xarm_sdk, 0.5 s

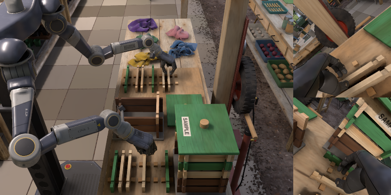R 528 -272 116, 4 1 -100, 100 1 4, 16, tips 15 31 124, 23 62 125, 6 62 125, -10 40 66, -21 39 60. L 636 375 75, 4 0 -100, -100 -1 -4, 15, tips 15 -32 125, 24 -62 126, 6 -62 125, -10 -40 66, -21 -39 60. Base. Camera 597 -1029 1025, -5 77 -63, 100 4 -3
right.set_servo_cartesian([528.1, -272.3, 115.9, 177.5, -0.3, 90.6])
right.set_gripper_position(138)
right.move_thumb(15.1, 31.4, 124.5)
right.move_index(23.4, 62.2, 125.2)
right.move_middle(6.5, 61.7, 125.3)
right.move_ring(-9.7, 40.3, 66.0)
right.move_little(-21.5, 39.0, 59.6)
left.set_servo_cartesian([636.0, 375.4, 75.0, -177.8, -0.3, -89.2])
left.set_gripper_position(135)
left.move_thumb(15.2, -31.7, 124.8)
left.move_index(24.0, -61.9, 125.6)
left.move_middle(6.1, -62.0, 125.3)
left.move_ring(-9.8, -40.2, 66.0)
left.move_little(-21.4, -38.8, 59.6)
base.move(0.0, 0.0, 0.0)

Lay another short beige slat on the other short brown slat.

right.set_servo_cartesian([521.4, -308.0, 72.6, 177.3, 0.1, 90.6])
right.set_gripper_position(142)
right.move_thumb(15.2, 31.2, 123.8)
right.move_index(23.5, 62.6, 125.2)
right.move_middle(6.5, 62.1, 126.0)
right.move_ring(-9.7, 39.9, 66.1)
right.move_little(-21.3, 39.0, 59.7)
left.set_servo_cartesian([636.1, 375.5, 75.3, -177.8, -0.3, -89.2])
left.set_gripper_position(136)
left.move_thumb(15.1, -32.0, 124.8)
left.move_middle(6.1, -61.9, 125.3)
left.move_ring(-9.9, -40.3, 65.9)
left.move_little(-21.0, -39.1, 59.7)
base.move(0.2, 0.1, 0.0)
